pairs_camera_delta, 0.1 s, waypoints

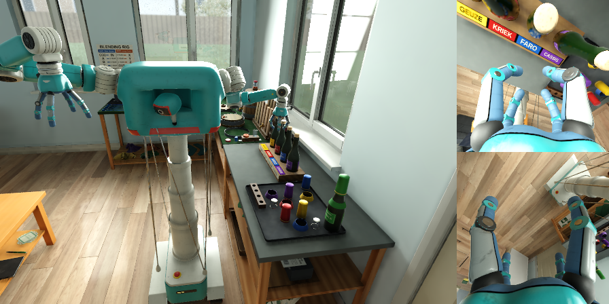R -515 -115 772, -2 90 44, 99 -5 14, 126, tips 0 -73 123, 72 0 123, 0 72 123, -72 0 123. L 296 -146 1458, -3 89 45, 99 10 -14, 47, tips 0 30 123, 30 0 123, 0 -30 123, -30 0 123. Base. Camera 793, 2 -90 -44

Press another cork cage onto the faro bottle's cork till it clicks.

R: position x=+1 y=+0 z=-1 thumb thumb_x=+0 thumb_y=+0 thumb_z=+0 index index_x=+0 index_y=+0 index_z=+0 middle middle_x=+0 middle_y=+0 middle_z=+0 ring ring_x=+0 ring_y=+0 ring_z=+0 | L: position x=-21 y=+75 z=-63 rotation rx=-0.4 ry=+1.8 rz=+1.0 grip=+1 thumb thumb_x=+0 thumb_y=+1 thumb_z=+0 index index_x=+0 index_y=+0 index_z=+0 middle middle_x=+0 middle_y=-1 middle_z=+0 ring ring_x=+0 ring_y=+0 ring_z=+0 | base forward=-1 left=+0 turn_left=-0.1
